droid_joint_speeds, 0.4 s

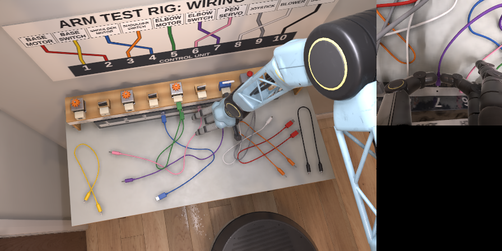R joints -3 62 6 107 -24 2 -58, 683 114 35, 14 10 -99, 3 99 10, 5, tips 0 -16 158, 30 93 177, 0 12 161, -30 93 177. Torso joints 766. Base. Camera 362 338 1157, 28 -8 -96, -27 -96 0

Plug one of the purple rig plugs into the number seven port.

[0.05, 0.01, 0.05, -0.05, -0.01, 0.07, -0.02, 1.00, 0.000, 0.000, 0.000, 0.000, 0.000, 0.000, 0.000, 0.000, 0.000, 0.000, 0.000, 0.000, 0.000, 0.000, 0.000, 0.000]
